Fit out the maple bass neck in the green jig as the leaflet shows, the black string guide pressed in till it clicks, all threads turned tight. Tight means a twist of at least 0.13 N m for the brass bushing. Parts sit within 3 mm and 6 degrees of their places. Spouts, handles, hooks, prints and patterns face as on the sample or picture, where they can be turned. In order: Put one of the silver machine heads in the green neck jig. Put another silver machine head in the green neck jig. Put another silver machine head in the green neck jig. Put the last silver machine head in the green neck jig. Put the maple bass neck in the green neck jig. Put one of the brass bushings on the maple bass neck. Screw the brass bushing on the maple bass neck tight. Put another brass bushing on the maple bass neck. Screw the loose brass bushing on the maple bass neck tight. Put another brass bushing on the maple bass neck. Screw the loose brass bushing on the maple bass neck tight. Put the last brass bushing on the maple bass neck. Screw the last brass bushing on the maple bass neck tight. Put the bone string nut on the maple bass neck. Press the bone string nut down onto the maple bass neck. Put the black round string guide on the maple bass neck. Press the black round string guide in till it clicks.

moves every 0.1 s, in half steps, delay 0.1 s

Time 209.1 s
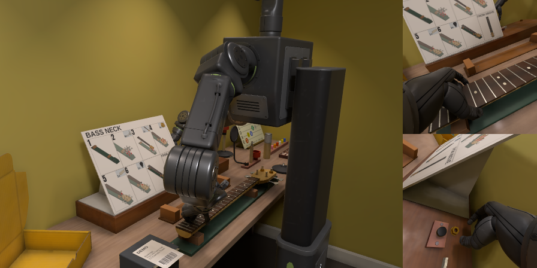C514 R466618610500600500414500449017t512519604i513560605m506537562r492533555l482532550e544556585 L502630487524590537584500446034t512493604i512430605m505462553r492464547l482465543e499554394

R504498499
R506496499
hold
hold
R503498497
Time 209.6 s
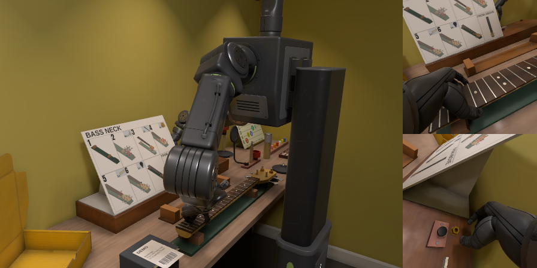C514 R466618610500600500414500449017t512519604i513560605m506537562r492533555l482532550e545556585 L502630487524590537584500446034t512493604i512430605m505462553r492464547l482465543e499554394

hold
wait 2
R502510493
R501520489500502500500
R500530485
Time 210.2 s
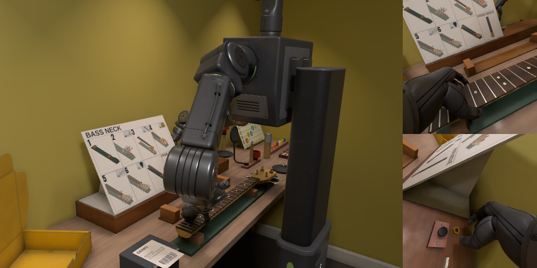C514 R466618610500600500414500449017t512519604i513560605m506537562r492533555l482532550e545557585 L502630487524590537584500446034t512493604i512430605m505462553r492464547l482465543e499554394

R500534485500504500500
R501534489
R502532491
R501528496
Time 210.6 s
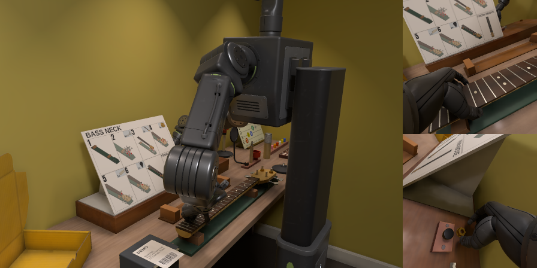C514 R466624607500600500413500450017t512519604i513560605m506537562r492533555l482532550e544558583 L502630487524590537584500446034t512493604i512430605m505462553r492464547l482465543e499554394

R501524498
R501516498
hold
hold
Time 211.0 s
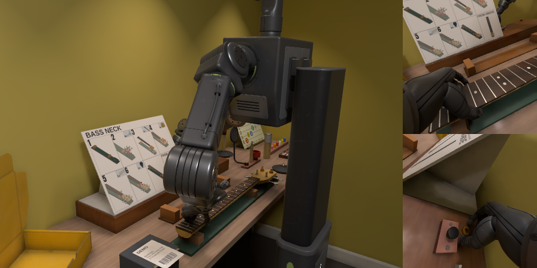C514 R466627607500600500413500451017t512519604i513560605m506537562r492533555l482532550e542557582 L502630487524590537584500446034t512493604i512430605m505462553r492464547l482465543e499554394

R504500499
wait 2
Rt500505500i500494500
hold
Rt500505500i500494500
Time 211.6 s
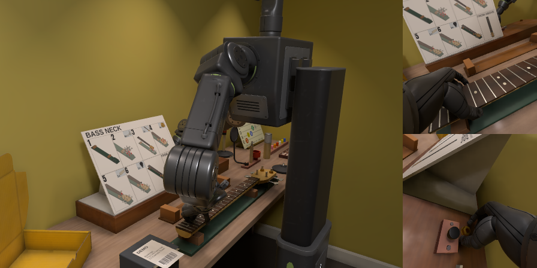C514 R466628607500600500413500451014t512521604i512558606m506537562r492533555l482532550e542557582 L502630487524590537584500446034t512493604i512430605m505462553r492464547l482465543e499554394

Rt500504500i500493500
Rt501504500i501494500
Rt500504500i501493500
Rt500502499i501495498
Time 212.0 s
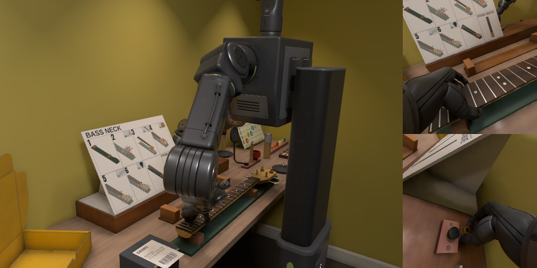C514 R466628607500600500413500451008t513525605i513553606m506537562r492533555l482532550e542557582 L502630487524590537584500446034t512493604i512430605m505462553r492464547l482465543e499554394

Rt500507498i501491497m500500499r500500499l500500499
Rt501512496i502488495m500500497r500500497l500500498
Rt501513496i502488496l501500498
Rm500500497l501500498
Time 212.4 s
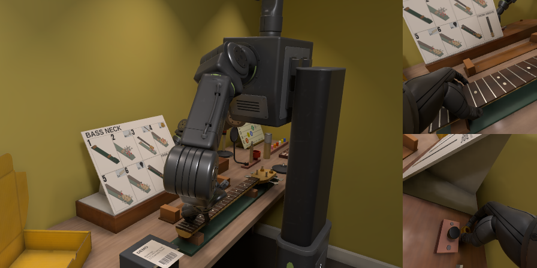C514 R466628607500600500413500451006t513525604i513551605m506537561r492533554l482533549e542557582 L502630487524590537584500446034t512493604i512430605m505462553r492464547l482465543e499554394

Rm500500497r500500498l501500498
Ri502488496r500500498
Rm500500497r500500498l500500498
hold
Rm500500498r500500498l500500498
Rm500500498r500500498
